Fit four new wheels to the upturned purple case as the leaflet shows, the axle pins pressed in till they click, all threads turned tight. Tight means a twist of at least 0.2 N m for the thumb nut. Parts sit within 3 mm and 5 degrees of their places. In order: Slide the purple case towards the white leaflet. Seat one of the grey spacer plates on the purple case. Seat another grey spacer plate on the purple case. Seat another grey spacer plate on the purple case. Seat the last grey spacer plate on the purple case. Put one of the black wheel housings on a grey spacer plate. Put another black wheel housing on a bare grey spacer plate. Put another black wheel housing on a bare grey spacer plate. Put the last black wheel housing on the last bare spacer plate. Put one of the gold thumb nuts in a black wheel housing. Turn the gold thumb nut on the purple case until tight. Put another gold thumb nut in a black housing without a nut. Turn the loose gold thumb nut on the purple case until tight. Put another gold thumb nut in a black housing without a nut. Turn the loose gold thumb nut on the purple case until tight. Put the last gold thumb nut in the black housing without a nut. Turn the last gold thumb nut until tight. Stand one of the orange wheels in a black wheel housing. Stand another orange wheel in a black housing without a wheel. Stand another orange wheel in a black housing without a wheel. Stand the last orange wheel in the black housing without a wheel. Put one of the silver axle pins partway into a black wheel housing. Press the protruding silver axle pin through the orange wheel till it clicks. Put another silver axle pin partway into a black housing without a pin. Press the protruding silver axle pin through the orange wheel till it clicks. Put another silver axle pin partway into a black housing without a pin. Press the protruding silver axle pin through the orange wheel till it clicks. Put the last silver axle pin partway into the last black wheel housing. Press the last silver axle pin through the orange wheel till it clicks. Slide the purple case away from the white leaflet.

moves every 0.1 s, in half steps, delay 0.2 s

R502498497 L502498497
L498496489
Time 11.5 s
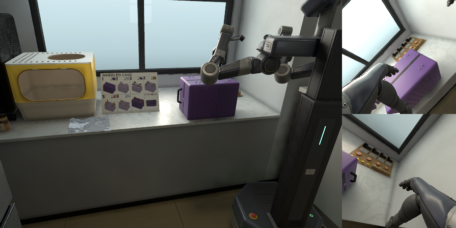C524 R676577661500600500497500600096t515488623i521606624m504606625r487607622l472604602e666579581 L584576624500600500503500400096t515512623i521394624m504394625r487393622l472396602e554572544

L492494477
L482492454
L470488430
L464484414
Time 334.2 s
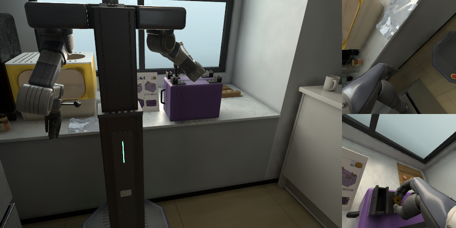C524 R516605661497600501531500595018t511530624i524562624m505563625r490540563l479539556e535574563 L364642497487586451528456415096t515512623i521394624m504394625r487393622l472396602e394568426

R500500498500544498500t510532487i497487495m499483492r500500497l500500498
R500498498500536500500t510531487l500500498
R502498498500526500500t511530487r500501497l500500498
R502498498500514500500e498492509
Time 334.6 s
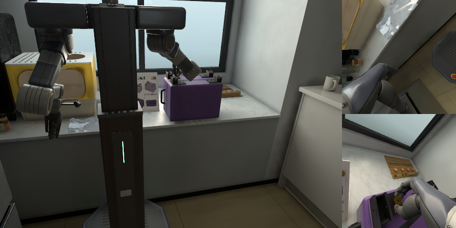C524 R516605661498600502558500581017t510530623i523562624m505564625r490540559l479540554e530574568 L364642497487586451528456415096t515512623i521394624m504394625r487393622l472396602e394568426

Rt512529488i498488496m501484493l500501498
R502498498500502500500
Rr500501499
Rt509523492i499490496m499487494
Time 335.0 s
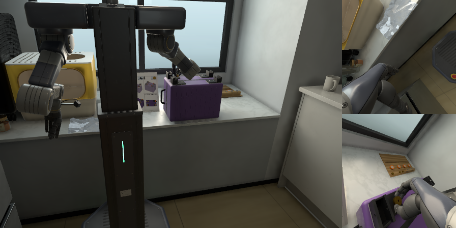C524 R516605661498600502563500578018t511530623i523562625m507564625r490541557l478541551e530573569 L364642497487586451528456415096t515512623i521394624m504394625r487393622l472396602e394568426

Rt503509498i499496499m499495498
R500496498500498500500t500499500i500501500m499500500r500499501
R500496498500490500500t500498500i499502500m500502500
R502494498500478500500t500497500i499503500m500503500
R501494496500452500500t501498500i500504500m500504500
R499496496500428500500t500498500i500503500m500502500
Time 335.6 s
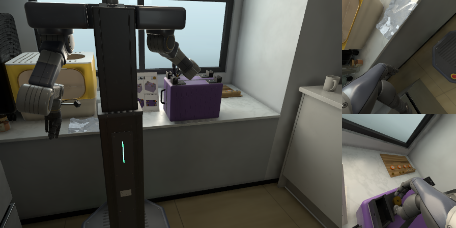C524 R516605661498600502558500581023t511527624i523564625m506565625r490541557l478541551e531573567 L364642497487586451528456415096t515512623i521394624m504394625r487393622l472396602e394568426

R500496498502430502500t501498500i500501500m500501500r500500502l500499501e531498473
R500496500502446502500t502499500i500501500l501497503
R500498498500470500500t503500500r500501504l500499505
R498498498500490500500t503500501i500501501r500500504l500499504
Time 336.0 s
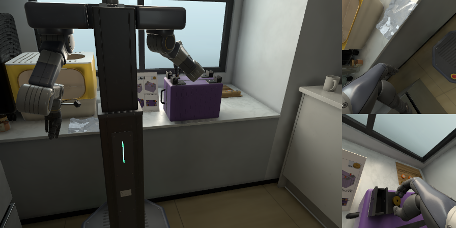C524 R516604661498600501516499599028t511525624i523567625m506568625r491540558l478540552e537573562 L364642497487586451528456415096t515512623i521394624m504394625r487393622l472396602e394568426

Rl500499503
Rr499500502l500500502
Rt501504500i500497500m500497500r499500504l501500503
Rt500506500i500494500m500495500
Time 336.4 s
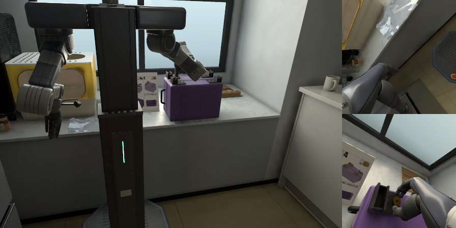C524 R516604661498600501507500600029t515525625i523568626m506568625r490541563l478538557e537573562 L364642497487586451528456415096t515512623i521394624m504394625r487393622l472396602e394568426

R499500496t500506500
R500502498500502500500t500502500i500499500m501500500
R500504498500504500500t501513496i499495498m500495498r500500499l500501499
R500504498500508500500t503526490i499488495m499489495r500500497l500500498
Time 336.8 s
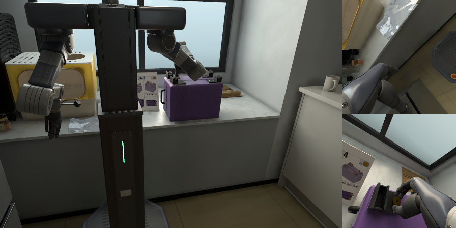C524 R516604661497600501508500600022t515527625i523564626m506565625r490541566l479539559e537573562 L364642497487586451528456415096t515512623i521394624m504394625r487393622l472396602e394568426

R500504498500514500500t504534486i498484494m499485493l501500497
R500502498500526500500t505534485i498484494m499485493r500500497l501500497
R500502498500536500500r500500497
R500502500500542500500t508533485m499484493l501500498
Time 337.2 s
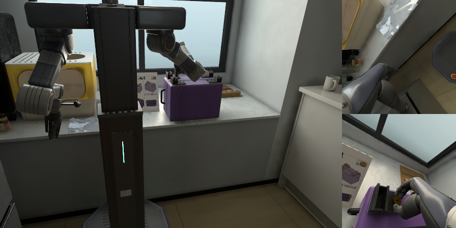C524 R516605661497600501519500598018t512530624i524562625m506564624r490541563l479539556e536574562 L364642497487586451528456415096t515512623i521394624m504394625r487393622l472396602e394568426

R500502500500544500500t509532486m500484493r500500497l500500498
R500502500500546500500t509531487i496486495m500485493l500500498e482494522
R502502500500546500500t510529488i497487495r500501497l500501498
R502500500500538498500t512527489i497488496m500486494r500501497l500501498
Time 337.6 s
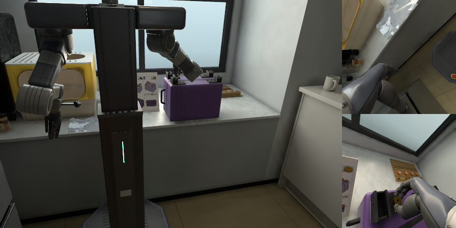C524 R516605661497600502549499587017t510531623i525562624m505564625r490540560l479539554e532574566 L364642497487586451528456415096t515512623i521394624m504394625r487393622l472396602e394568426

R502500500500526498500t513526490i497489496m500487494
R502500498500514500500t514525491i497490497r500501498l500501499
Rt515524491i497491497m500487495l500501499
R503500497r500501499l500501499
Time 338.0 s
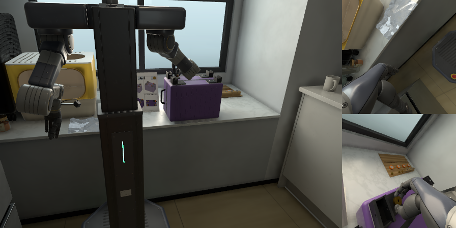C524 R515605661498600503565499576017t509531623i524561624m505565625r490541557l478540552e529574569 L364642497487586451528456415096t515512623i521394624m504394625r487393622l472396602e394568426

Rm500487495r500501499
Rl500501500
Rt506513497i499495499m500494498
Rt499500500i500499500m500499500r500499500l500499500
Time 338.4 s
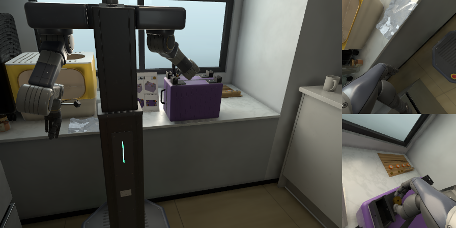C524 R516605661498600502565499576018t512530624i524562625m506564625r490543556l478542551e529574569 L364642497487586451528456415096t515512623i521394624m504394625r487393622l472396602e394568426

Rt499499500i500501500m500501500l500499500
R502502498500502502500t500498500i500503500m500503500
R500498498500502500500t500497500i500504500m500504500
R500494498t501492500i500508500m500508500r500499502l501500501
R498486498t503490500i500510500m500508500r500499504l501499503
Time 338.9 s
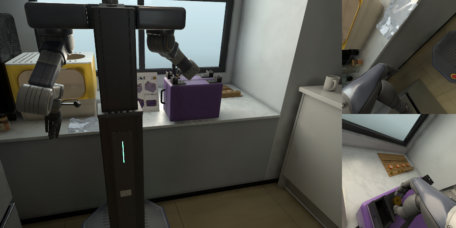C524 R516605661498600502566500575023t511527624i524564625m506567625r490542556l478541551e529574569 L364642497487586451528456415096t515512623i521394624m504394625r487393622l472396602e394568426

R498474498500498500500t503493500r500499507l501498504
R498464500l501499505
R498456498t501500500r500500504
R498456498l500499503
